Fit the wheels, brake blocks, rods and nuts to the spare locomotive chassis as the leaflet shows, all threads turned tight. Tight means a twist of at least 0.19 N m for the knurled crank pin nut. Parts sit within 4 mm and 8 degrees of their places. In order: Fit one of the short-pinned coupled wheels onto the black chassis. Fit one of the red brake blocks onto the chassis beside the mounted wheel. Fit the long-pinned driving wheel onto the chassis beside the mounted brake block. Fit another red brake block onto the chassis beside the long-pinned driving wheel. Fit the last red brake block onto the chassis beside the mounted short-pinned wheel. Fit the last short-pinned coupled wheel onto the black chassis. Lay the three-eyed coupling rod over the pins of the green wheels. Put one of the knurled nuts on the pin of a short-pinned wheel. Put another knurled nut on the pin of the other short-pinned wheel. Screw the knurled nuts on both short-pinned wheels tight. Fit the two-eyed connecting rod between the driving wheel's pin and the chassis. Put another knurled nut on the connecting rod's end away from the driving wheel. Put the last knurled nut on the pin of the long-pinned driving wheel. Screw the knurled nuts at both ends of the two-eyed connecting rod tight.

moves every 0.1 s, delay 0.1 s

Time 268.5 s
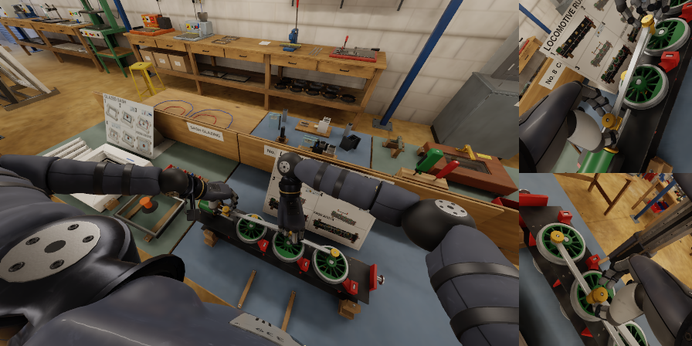C548 R523637313500600500506500400031t515524624i524570625m507570625r490540566l478539559e576576289 L466638333500600500412500452031t515476624i524430625m506430626r490460566l478461560e375557301

R501501501t500505500i500495500m500496500 Lt500495500i500505500m500506500
hold
Rt500505500i500494500m500496500 L499500500t500495500i500505500m500506500
Rt500504500m500496500 Lt500499500i500501500m500501500
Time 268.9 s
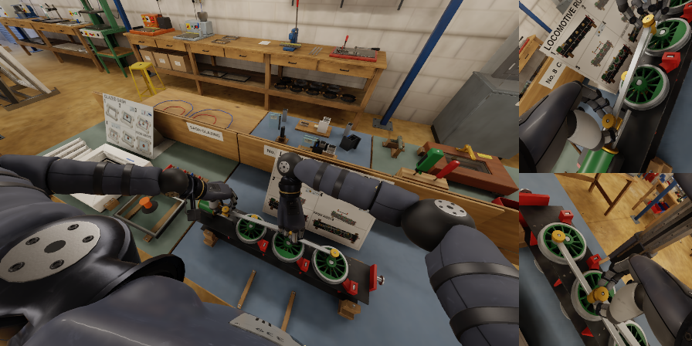C548 R523638313500600500507500400023t515528624i524565626m506566625r490540566l478539559e576576289 L466638333500600500413500452022t516472624i524435625m506435626r490460566l478461560e375556301

Rt501508498i499496499m500497499 Lt500492498i500503499m500505498r500500499l501500498
Rt502520494i498491497m499493497r500500497l501500498 Lt501488496i499506498m500507497r500500497l501500497
R500500499500504500500t503526490i498487495m499490495 L500501500500503500500
R500500499500514500500t502522492i498489496m499492497r500500497l501500497 L500500499500514500500t500488496i499506498m499507497r500500497l501500497
R500499499500524500500t502521493i498489497r500500497 L500500499500524500500t500487496r500500497
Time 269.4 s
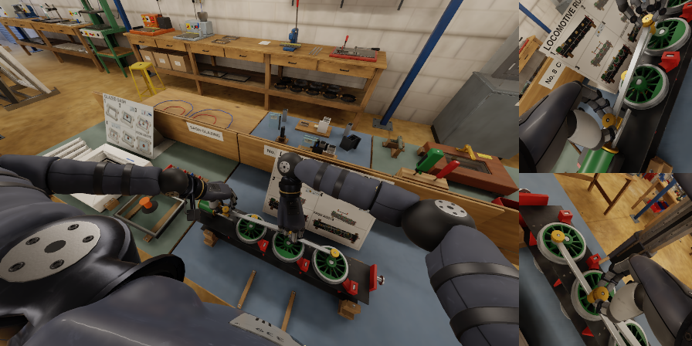C548 R523638313500600500501500400017t515531624i524563625m506563624r490540563l479539557e577577288 L466638333500600500410500456018t516469624i524436625m506436625r490460563l479461557e375556301

R500499499500528500500t502520494m500493498l501500498 L500500500500528500500t500485495i499508497m500509496r500500497l501500498
R500500499500530500500t502518494i499489497r500500497l500500498 L500500500501530500500t500483494i499509497r500500497l500500498
R500500499500532500500t502516495i499491497m501494498l500500498 L500500499501532500500t500484495i499509498r500500497l500500498
R500499499500533501500t502513496i499493498m501496499r500501497l500500498e526505484 L500499499500534500500t500483495l500500498
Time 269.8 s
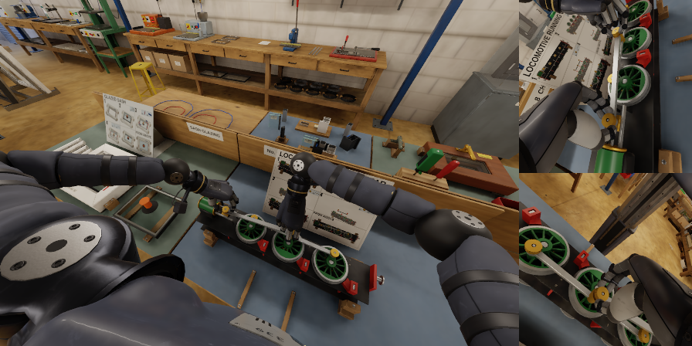C548 R523638313501600500465500406018t515531624i524563625m506563624r490540561l479539555e583580285 L466638334500600500400500491017t516469623i524436624m506437625r490460560l479461555e376557304

R500500499500539501500t502511497i499494498m500497499l500501498 L500500499500540500500t500487496i499507498m499508497r500499498l500499498e515505525
R500500499500545500500t502510497i499495498r500501498 L500500499500546500500i499506498m499507497
R500500499501548500500m500497499l500501499 L500500499500548500500t501489497
R500500499501548500500r499501499l500501499 L500500499500548500500i499505499m500506498r499499499l500499499e530505534
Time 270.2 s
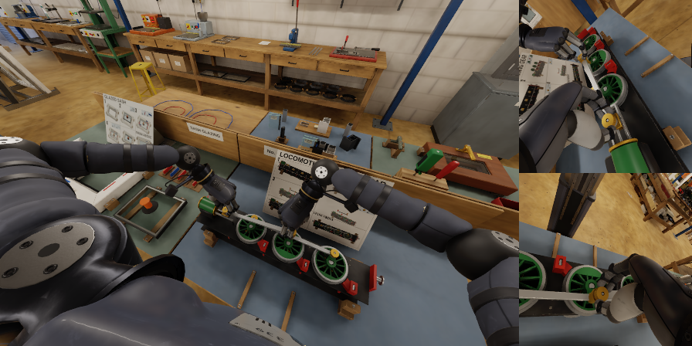C548 R523638313500600500413500450019t515530624i524563625m506563625r490541557l479540552e600584272 L466638333500600500418500557018t515469624i524437625m506437625r491459558l479460552e385561317

R500499499500548500500t502513497i499494499m500496499 L500499499500548500500
R500500499500547500500t502514496i498493498m500495498r500501499l500501499e525496476 L500499499500548501500t501485495i499506498m500507497r499499499l500499499
R500500499500546501500i498492498r500501499e517503478 L500500499500546501500t501483495i499507498m500508497r500498499
R499500499500545501500e508522476 L500500499500545500500t501484495m500507497
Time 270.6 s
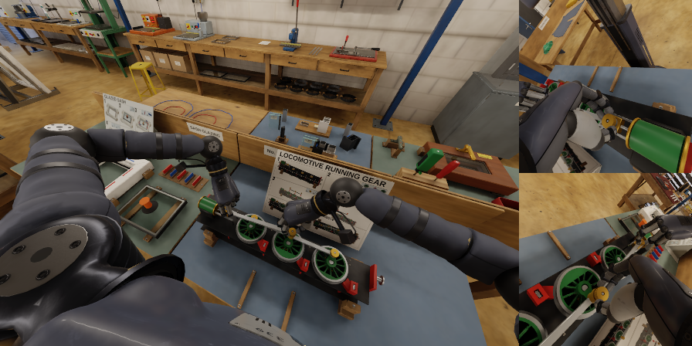C548 R523638313501600500402501520018t515530624i524563625m506563625r490542556l478541551e610584261 L466638333500600500476500597018t515470624i524437625m506437625r490459557l478459551e399562330

R500499500500546500500t503512497i499494499m500496499r500501499 L500499499500545500500i499506498
R501499502500547500500t504513497i499495499m499494498e494527487 L499499499501546500500t501485495e529499516
R501500503501548499500t504511497i498497499m499492497 L499500499501547501500m500506497
R501500502501549499500t501510497 L500500499501548501500m500506498
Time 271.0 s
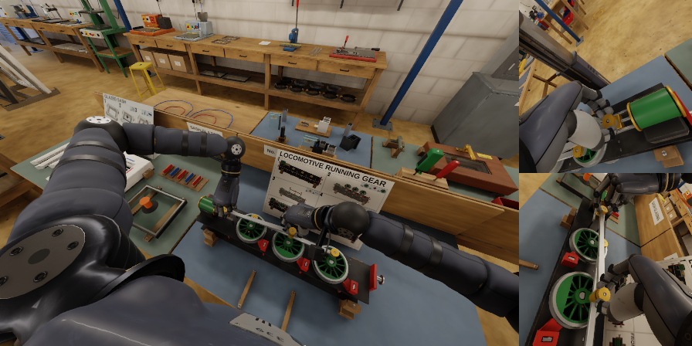C548 R523637313500600499431501572017t516531624i524561625m506565625r490543556l478542551e610593256 L466638334501600500536500593018t516470624i523437625m506437625r490457556l478459551e409563336

R501500501501549499500t500508498i499497499m500495499 L499500499500548500500t501484495e522497510
R501500501500549499500t499506499i499497499 L499499499500549500500
R501499501500540500500t498504499i499498499m500496499r500500501 L499499499501540501500
R501499500501521499500l501500501 L499499499501520501500
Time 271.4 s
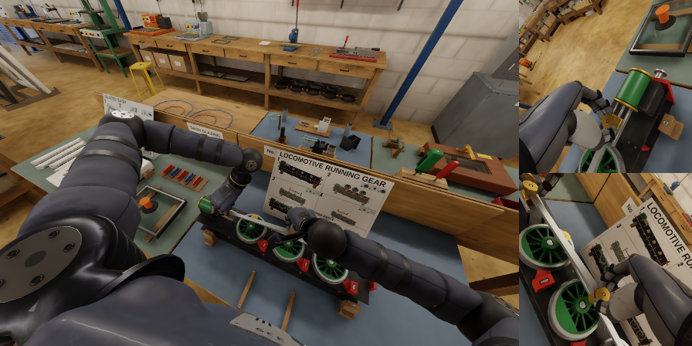C548 R523638313499600499497501600018t517531624i524562625m506565625r490543556l478542551e597607257 L467638334501600500589499545018t516470624i523437625m506437625r490457556l478459551e418562341

Rt498504499i500499500m500497499r500500502
Rr500499502l501499502
Rt498506498m500497498
Rt499503499m500498499l500500501 Lt500491497i499503499m500503498
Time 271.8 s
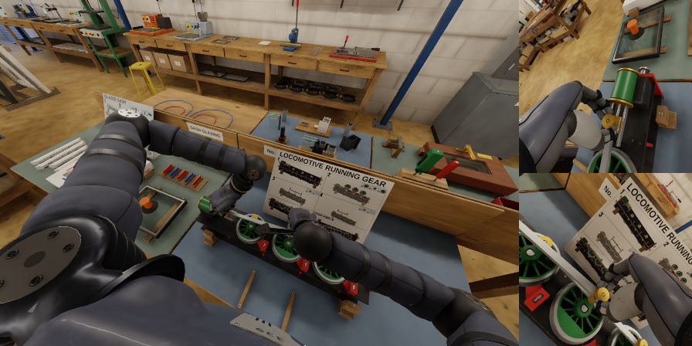C548 R523638313500600500516500599019t517530624i524562626m506565625r490542558l479541553e592610259 L467638333500600500596500528018t516470624i523437625m506437625r490457556l478459551e420562341

Rt500501500i499500500m500499500r500501499l500501499 Lt500499500i500501500m500501500
Rt500499500i500502500m500501500 Lt500501500i500499500m500499500
Rt500497500i500503500m500503500 Lt500502500i500497500m500497500
Rt500496500i500504500m500504500 Lt500503500i500496500m500496500
Rt499495500i500506500m500504500r500499501l500499501 Lm500496500
Rt499497500r500498504
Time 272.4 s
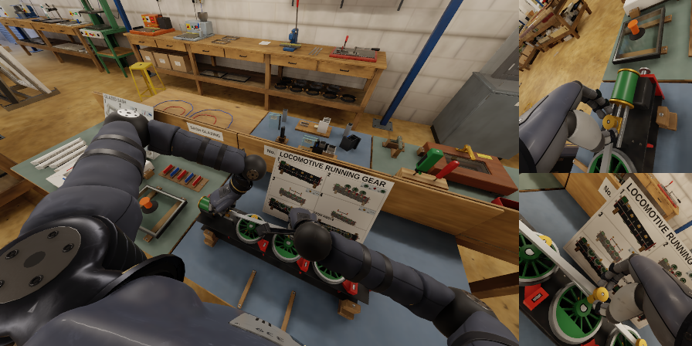C548 R523638313500600500516500599025t517527624i524565626m506568625r490543557l478542552e592610259 L466638333500600500596500528025t516474624i523434625m506435625r490457556l478459551e420562341

Rr499500504l501497503 Li500499500m500497500r500502503l500500502
Rr500499503l501498506 Lt500501500i500498500r500503504l500501503
Rt499500500r500500502 Lr500502506l501502506
R500500500500491500500r500500502 L500500500500491500500m501499500l500501504
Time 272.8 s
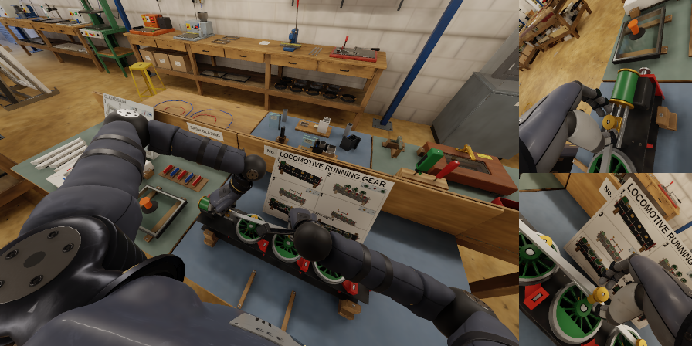C548 R523638313500600500516500599031t516524624i524570626m506570625r490542561l479539555e592609259 L466638333500600500596500528029t515475624i523432625m506431625r490459559l478459553e420562341

R500501500499471500500r500500502 L500500500500471500500i500499501l500500502
R501501500499456500500r500500502l500500501e537473490 L500501500500456500500r500500502l500500502e486501494
R501500500500451501500r500500502 L501500500500452500500r500500502
R500499500500451501500r500500502 L501499500500452499500r500500502
